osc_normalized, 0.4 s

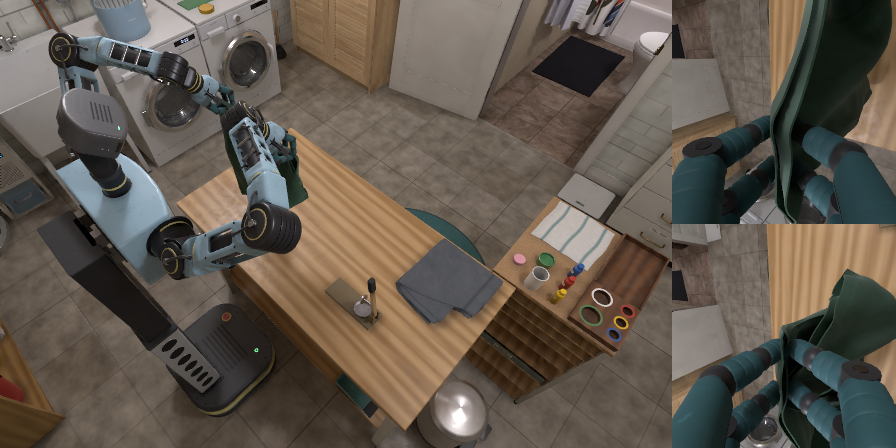R 463 -143 528, 56 0 -83, -83 0 -56, 0, tips 19 -5 132, 19 11 133, -19 9 132, -19 -7 131. L 461 141 528, 56 1 -83, -83 0 -56, 0, tips 20 4 132, 19 -12 132, -19 -8 132, -19 8 132. Base. Camera -21 -810 1334, 41 40 -82, 70 -71 1

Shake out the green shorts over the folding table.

[0.319, 0.001, 0.744, 0.002, -0.008, 0.007, 0.99, 0.000, 0.000, 0.000, 0.000, 0.000, 0.000, 0.000, 0.000, 0.000, 0.000, 0.000, 0.000, 0.322, 0.004, 0.741, 0.000, 0.000, 0.000, 0.99, 0.000, 0.000, 0.000, 0.000, 0.000, 0.000, 0.000, 0.000, 0.000, 0.000, 0.000, 0.000, 0.000, 0.000, 0.000]
